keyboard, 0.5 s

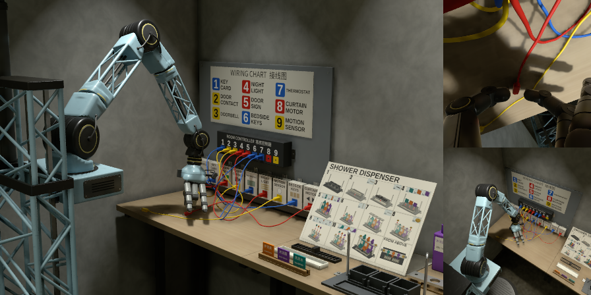R -127 668 2235, -10 98 -17, 27 -13 -95, 24, tips 0 -25 158, 30 124 157, 0 22 160, -30 125 157. Base. Camera 700, 0 18 98, 100 0 0

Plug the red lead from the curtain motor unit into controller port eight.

> d1 f18 s2 x1
